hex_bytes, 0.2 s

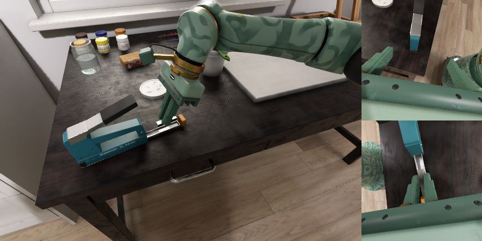R -38 309 309, -37 91 -19, -47 0 88, 10. L -290 200 151, 68 64 34, 42 4 -91, 110. Camera 1107, 0 72 69, 100 0 0

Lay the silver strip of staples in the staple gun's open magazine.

7F47FD876800800800FF0800800800800800800000
